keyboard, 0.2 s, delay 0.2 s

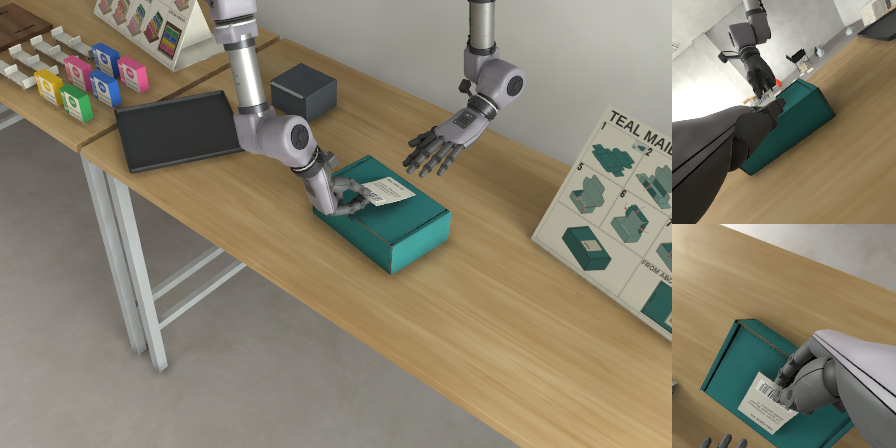R 54 985 1171, 80 38 46, -23 91 -36, 0, tips 15 41 124, 21 54 125, 5 51 126, -12 42 57, -28 39 52. L 218 1037 1326, -21 96 -18, 74 28 62, 28, tips 56 -104 74, 30 -140 101, 5 -153 102, -20 -145 98, -44 -122 86. Base. Camera 1915, 0 67 74, 100 0 0

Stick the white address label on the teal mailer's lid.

L> a12 f4 s11 x1
